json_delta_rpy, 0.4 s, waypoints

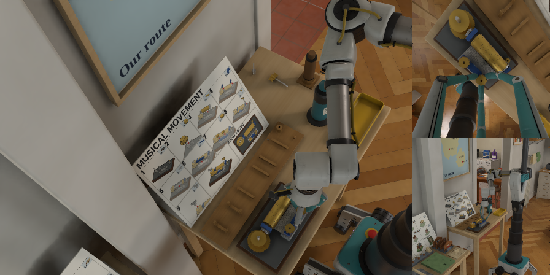R 285 175 879, 0 0 -100, 33 -94 0, 21, tips 0 -16 199, 15 9 199, -15 9 199. Base. Camera 124 563 2134, 37 -29 -88, -77 -63 -12

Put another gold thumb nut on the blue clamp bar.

{"arm": {"position": {"x": -0.2, "y": 0.7, "z": -1.6}, "grip": 0.04, "thumb": {"thumb_x": 0.0, "thumb_y": 14.2, "thumb_z": -4.5}, "index": {"index_x": -18.1, "index_y": -12.2, "index_z": -7.9}, "middle": {"middle_x": 19.0, "middle_y": -11.9, "middle_z": -8.0}}, "base": {"forward": 0.0, "left": 0.1, "turn_left": 0.0}}
